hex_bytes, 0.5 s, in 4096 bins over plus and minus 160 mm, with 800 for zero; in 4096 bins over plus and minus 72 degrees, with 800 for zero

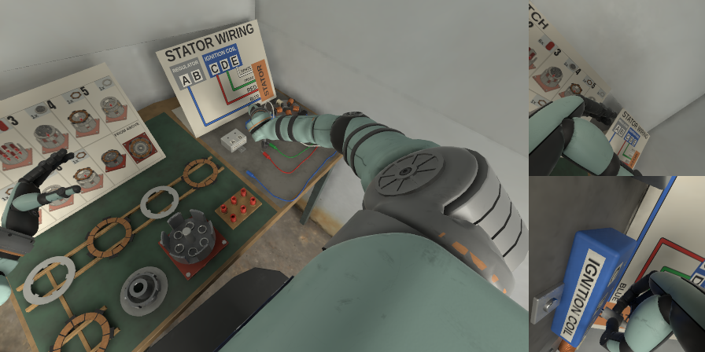R 33 587 694, 56 39 73, -80 4 59, 1, tips 14 29 90, 15 48 92, 5 38 53. L -320 349 234, 78 -18 60, 60 -10 -80, 81, tips 13 10 103, 18 -89 104, 3 -89 105. Base. Camera 634, 4 83 56, 100 -5 0

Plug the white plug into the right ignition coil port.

7E280B7DC7F17FC7FFFFE7D675F86F7D789A88B8008008007FD7F9804800800800000800800800800800800800800800800800800
